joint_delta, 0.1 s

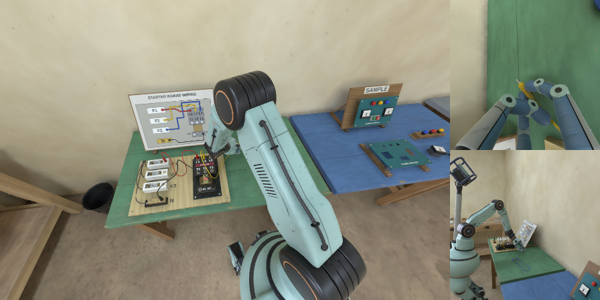R joints -11 44 110 -95 45 -25, 530 -61 42, 41 -62 -67, -38 56 -74, 18, tips 0 29 103, 11 2 143, -12 3 144. Torso joints 277. Base. Head -20 53. Camera 42 185 718, 56 -20 -80, -34 -94 0

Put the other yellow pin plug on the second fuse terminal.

R499488505506500496485t500500500i487500494m513499493 B500500500
